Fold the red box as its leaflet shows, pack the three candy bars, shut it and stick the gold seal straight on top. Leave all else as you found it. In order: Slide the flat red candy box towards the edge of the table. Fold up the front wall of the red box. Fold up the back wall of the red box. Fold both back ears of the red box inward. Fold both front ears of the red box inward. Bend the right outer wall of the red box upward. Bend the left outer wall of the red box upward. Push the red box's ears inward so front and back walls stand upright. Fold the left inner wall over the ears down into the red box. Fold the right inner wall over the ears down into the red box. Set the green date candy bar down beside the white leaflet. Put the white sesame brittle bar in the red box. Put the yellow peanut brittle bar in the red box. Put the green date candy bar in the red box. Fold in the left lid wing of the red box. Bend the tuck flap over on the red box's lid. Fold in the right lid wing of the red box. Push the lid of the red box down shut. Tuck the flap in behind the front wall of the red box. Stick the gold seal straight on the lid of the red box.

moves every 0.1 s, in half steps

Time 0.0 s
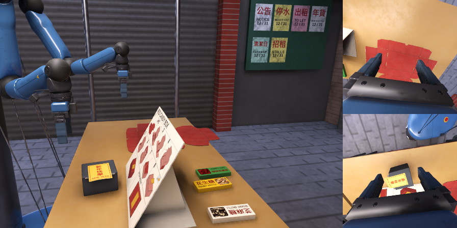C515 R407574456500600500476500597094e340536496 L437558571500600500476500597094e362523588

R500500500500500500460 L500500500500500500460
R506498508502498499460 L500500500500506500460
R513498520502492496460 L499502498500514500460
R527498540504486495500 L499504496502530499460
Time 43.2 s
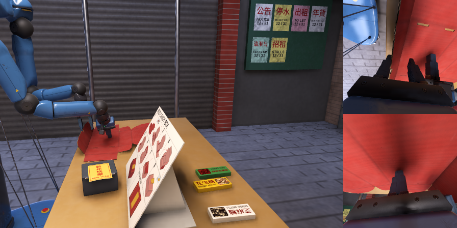C515 R411621588504585552403515482000e340558520 L382610583518596477597486519045e293563612

L549494513480502506500
L554498512487502502481
L547506509493500500500
L540514509
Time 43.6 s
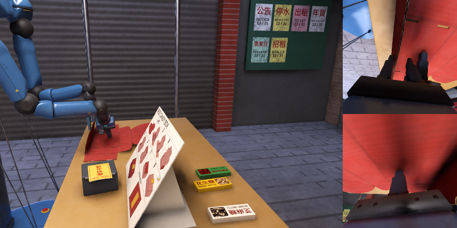C515 R411621588504585552403515482000e340558520 L391610585516593468598490519028e302563611

L540522509
L540526509
L534528508
L526526507
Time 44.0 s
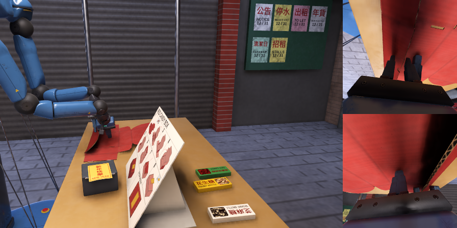C515 R411621588504585552403516482000e340558520 L396613586515593468598491519028e308562611

L521522505
L518518505
L507504503
L493490500502500496516
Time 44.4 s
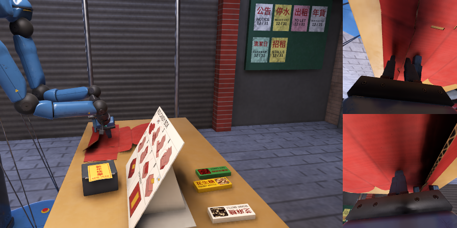C515 R411621588504585553403516482000e340558520 L396613586515594468598491519027e309562611

L482480498509498499500
L471474496516498502500
L458476492521498503500
L453480491522498504500
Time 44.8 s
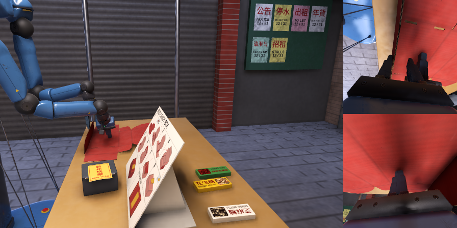C515 R411621588503585552403515482000e340558520 L388607585514597480598489519044e303562611

L472490495514498503500
L494498499506500501500
hold
hold
hold
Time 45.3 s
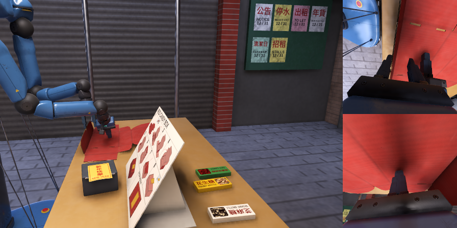C515 R411621588503585552403515481000e340558520 L385606584514598485598489519044e301563610

hold
hold
hold
L503504501
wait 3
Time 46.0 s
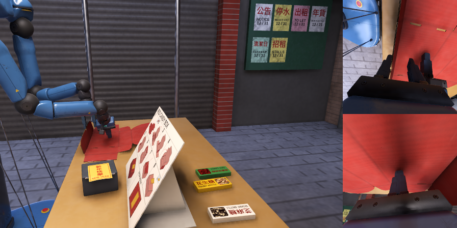C515 R411621588503585552403515481000e340558520 L385607584514598485598489519044e301563610

R497512499 L504490502
R496496498 L504476502
R496464498 L510462508
R501430497 L514456514501500502540
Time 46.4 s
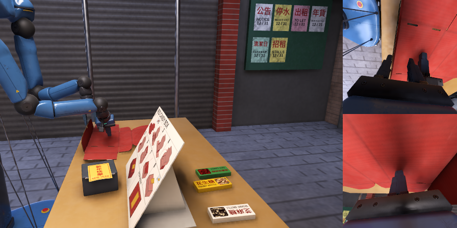C515 R410615588503586551403514481000e339559519 L387601585513598485598490519044e302563610

R507416488496500501500 L526464528503500505540
R515424476491500501540 L541482543504500507540
R531452457485500503540 L558506557507500507540
R546482440478502503540 L569526567508500509532
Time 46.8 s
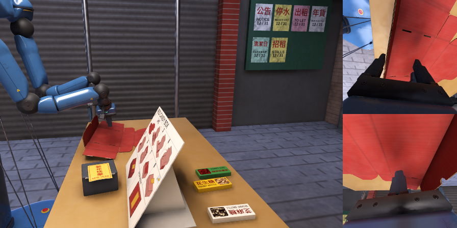C515 R415602580502590544403512481000e342558520 L397598596508599489598494519083e313561610

R557508423469502504540 L574534571508498509500
R564524409465500505540 L574534573508498509500
R567528402465500505540 L571532573508500509500
R563528404465502505540 L570532571507500507500
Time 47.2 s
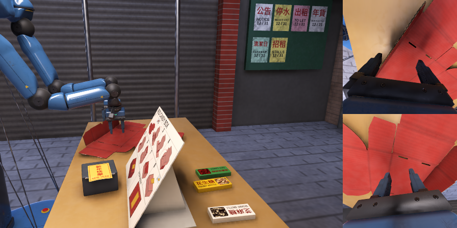C515 R429606560499598519402503480056e353553521 L413606612501600494598500519094e331555613

R558524415466502503540 L563528561508500504500
R550520428472502502530 L553524554508500504500
R535514448479502502500 L538518539505500504500
R521508467487500502500 L524510525504500502500
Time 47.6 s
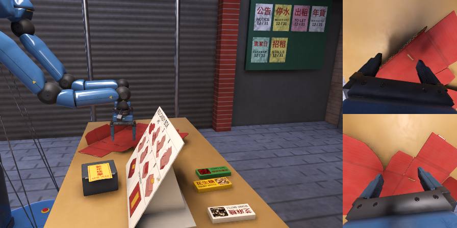C515 R439610546496600501402496481093e364547522 L424611622496600498598504519094e345547616

R509502484 L511504509
L501500502
hold
R500500500
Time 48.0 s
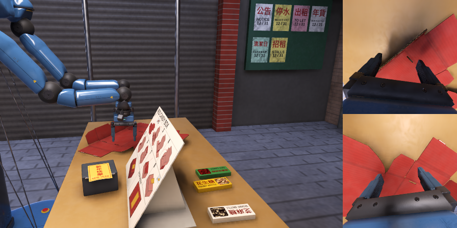C515 R439610545496600500402496481093e365546522 L424611623497600499598504519094e347545617

hold
hold
L499498498
hold
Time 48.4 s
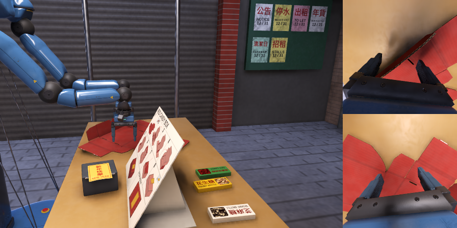C515 R440611545496600500402496481093e365546522 L424611623497600499598503519094e347546617

L497498499
hold
hold
hold
L499498498499506498460
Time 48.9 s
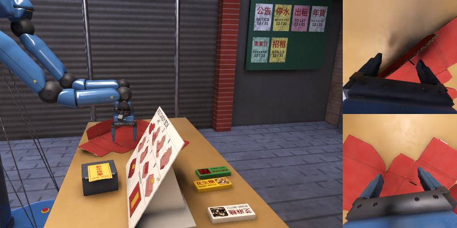C515 R440611545496600500402496481093e365546522 L424611623497600499598503519094e347546617

L499496498499514496460
L496494498500526493460
L494492494499538491500
L493490493497548488460
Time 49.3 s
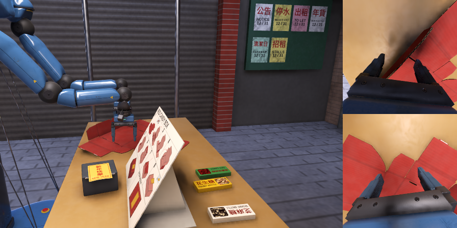C515 R440611545496600500402496481093e365546522 L423610622501600499600499500073e343548616

L493490493497552485471
L494490494498550487500
L494492494499542488500
L495494496499530491500
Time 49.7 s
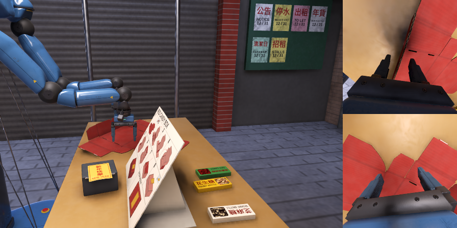C515 R439611545496600500402496481093e365546522 L422608621511599495592488463044e336552616

L496496498499518496460
L499498498499508498460
L500500500499502498470
hold
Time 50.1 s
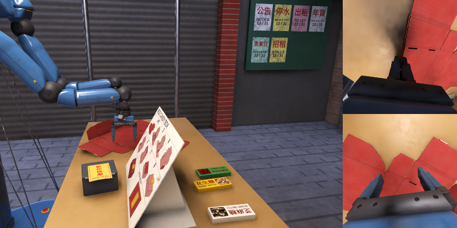C515 R440611545496600500402496481093e365546522 L422607621513599493588486456007e335553616

hold
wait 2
L496498498501498502500
L489498495501496502500
L480500492500492500500
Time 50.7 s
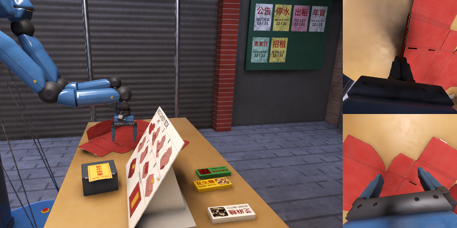C515 R440611545496600500402496481093e365546522 L421607620512599494589486457007e334553616

L472500487500488500500
L464500483500486500500
L458498480500482500500
L453500476500480500500
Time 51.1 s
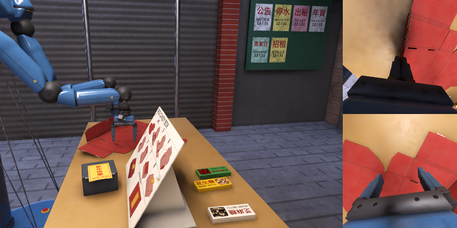C515 R439611545496600500402496481093e365546522 L413607617513599495594486468007e326557614

L449500474500478500500
L446500474501476502500
L447500471501476502500
L448500470500478500500
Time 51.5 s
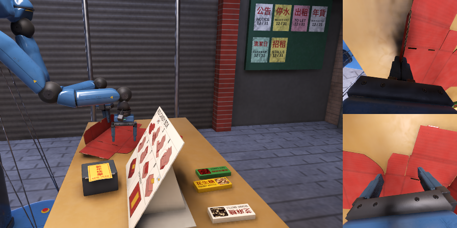C515 R439611545496600500402496481093e365546522 L402607611514599498598486486007e314561612

L448500470500478500500
L449500467501476502500
L452500467501478502500
L454500471498480501500
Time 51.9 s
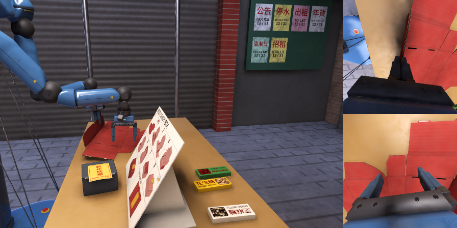C515 R439611545496600500402496481093e365546522 L390607604514599501599486504007e304562611

L458500473498480501500
L467500476500484500500
L475500481500488500500
L481500486501492502500
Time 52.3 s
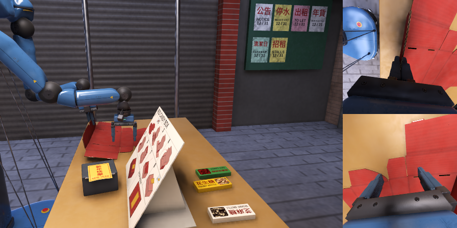C515 R439611545496600500402496481093e365546522 L383607598514599502597485517007e297563611

L487500492501494502533
L493500497
hold
hold
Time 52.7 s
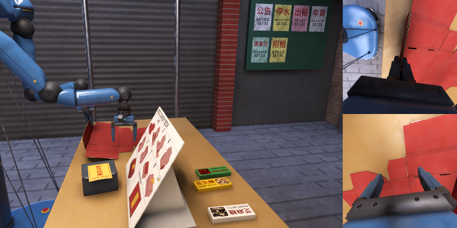C515 R439611545496600500402496481093e365546522 L381607597514599503597486520016e296563612

hold
hold
L500498500500500500510
L499488498
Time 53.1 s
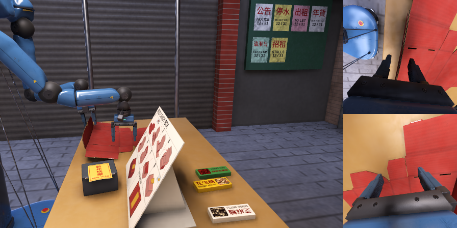C515 R439611545496600500402496481093e365546522 L381607597514599503597486520050e296563612

L497476499
L499458503
L506446508500500500540
L521446520500500500540
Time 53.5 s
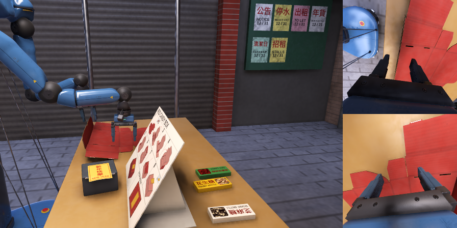C515 R439611545496600500402496481093e365546522 L381598598514599503597486520064e298563611

L541454535500500500530
L565474550
L583494562499500503500
L590510565499500506500
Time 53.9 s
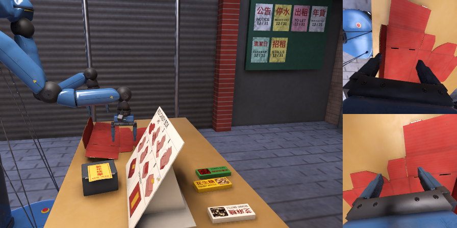C515 R439611545496600500402496481093e365546522 L395592608513599502597487519094e312561611

L592524561499500510500
L590540551499500513500
R501500502 L584552542497500514500
L571558530496500512500
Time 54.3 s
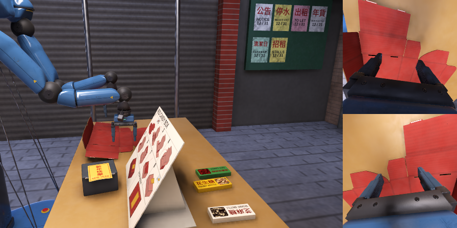C515 R440611545496600500402496481093e366546522 L414601620503600501598497520094e334554615

R501500502 L559556520498500511500
R501500502 L541544511500500507500
L525528505499500503500
L510514501
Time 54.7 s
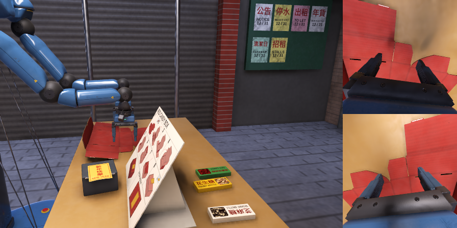C515 R440611546496600500402496481093e366545522 L424610624496600499598504519094e347546617

R498498501499500498500
hold
L500500500
hold
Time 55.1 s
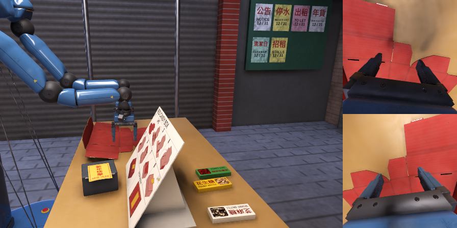C515 R440611546497600499402497481093e366545522 L424611624497600499598503519094e347545617

R500502500
R500510500 L500508500
R500520500 L500520500
R500530500 L500532500
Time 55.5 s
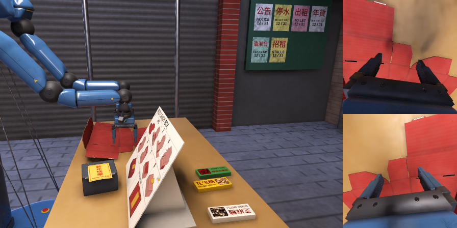C515 R440614546497600499402497481093e366545522 L425614624497600499598503519094e347545617

R502540499 L500540500
R500540500 L498542501
R500534500 L498536501
R500524500 L500524500
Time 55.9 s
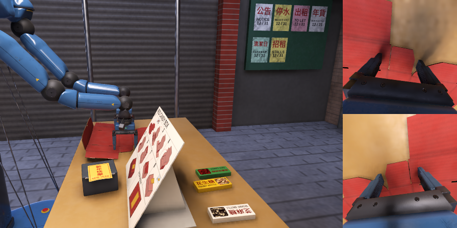C515 R440622546497600499402497481093e368544523 L425622624496600499598504519093e349544617

R500516500 L500514500
R498514501 L497516499
R498520501 L500520500
R498524501 L500526500499500503500
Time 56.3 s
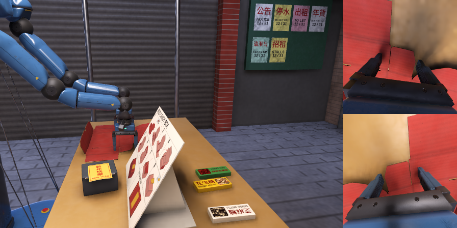C515 R440623546498600499402497481093e369542523 L425623624498600500598502520093e350543617

R497530499499498503478 L500530500499500503478
R498534501 L500534500
R497536499 L500536500
R497538499 L500538500
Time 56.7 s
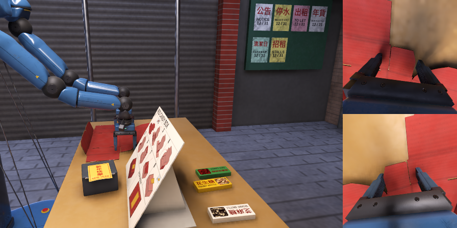C515 R440623546497600499402497481078e371541524 L425623624497600500598503519087e352541617

R500540500500500500485
R497540499 L494540499500498500487
R494540499500498500500 L492540498500500500500
R494540499 L492540498
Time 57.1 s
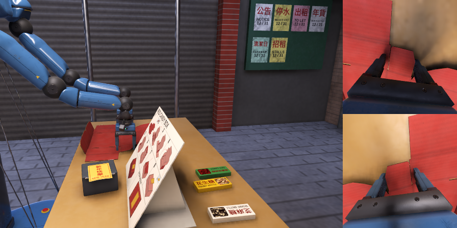C515 R441623546497600500402497481072e371541524 L426623624497600499598503520074e353541617

hold
R494540499500498500506
L492540498499500503504
hold
hold
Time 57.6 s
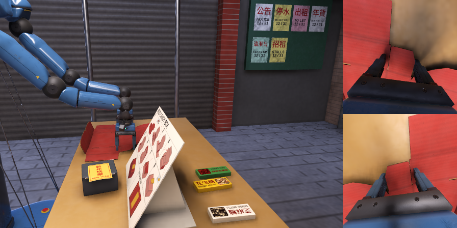C515 R441623546497600500402497481072e371541524 L426623624497600499598503520073e353541618

hold
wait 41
L490540499500500500500
R494538499501498497500 L490538499501500497500
R494536499501498494500 L490538499501500494500
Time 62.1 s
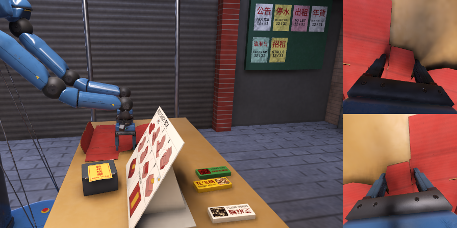C515 R441623546497600500402497481072e371541524 L426623624498600499598503520073e352541617

R494536499502498489500 L490536499502500489500
R494532499504498481500 L490532499503500483500
R494530499505498475500 L490530499506500477500
R494528499506498469500 L489528498507500471500
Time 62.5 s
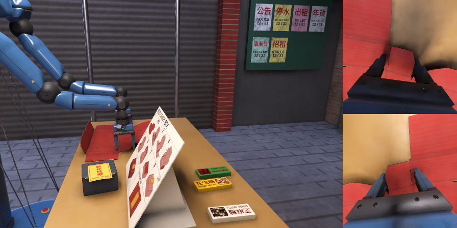C515 R441622546507600502402507481072e363548522 L426622624508600502598492520073e344548616

R493526500507498467500 L489526498508500468500
R492524498507498464500 L489526498507500467500
R492522498508498461490 L486524497507502464490
R490522499506498459500 L486524497508502461500
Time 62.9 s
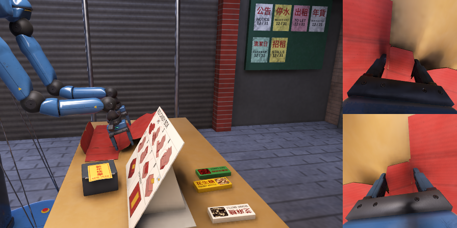C515 R440619546533594507407533482071e346557517 L425619624533594507592466519071e327557614

R489522498506498459500 L484524498509500463500
R489522498508498461500 L484524498507500464500
R489528498508500466500 L486526497507502467500
R489524498506500469500 L486524497507502471500
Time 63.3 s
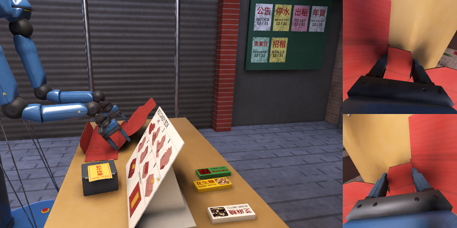C515 R438616545559579512422561485064e330562512 L423616623560579512577439516064e310562613

R489524498504500473500 L486526497507502474500
R490528499503500486500 L489528498503502486500
R494530499501498497500 L492530498
hold
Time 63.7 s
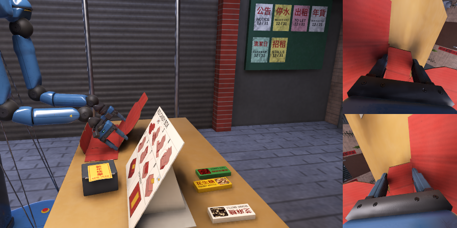C515 R437615545570570514432572487064e323563509 L422615623571569515568428514064e302563612

hold
L497522499501502504518
L500512500
L500496500
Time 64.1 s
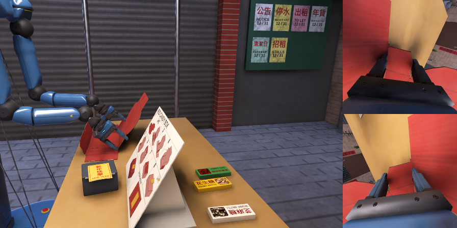C515 R437616545570570514431571487064e323563509 L422615623570570514568428514065e302563612

L501484502499502506500
L501494504488508515500
L504506509480514523500
L503512512477516527500
